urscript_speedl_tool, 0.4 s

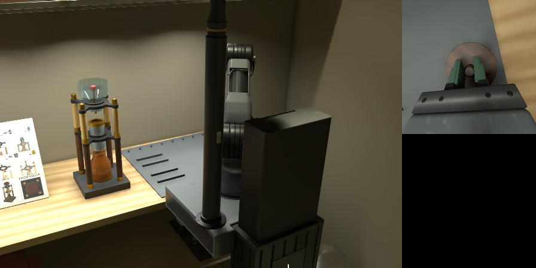R 105 840 1689, -21 83 52, 93 0 38, 21. Base. Camera 880, 1 41 91, 100 -2 0

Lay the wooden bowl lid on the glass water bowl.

speedl(in_tool([0.049, 0.003, -0.076, 0.00, 0.00, 0.00]), a=5)
rq_move(255)
set_base([0.000, 0.000, 0.000])
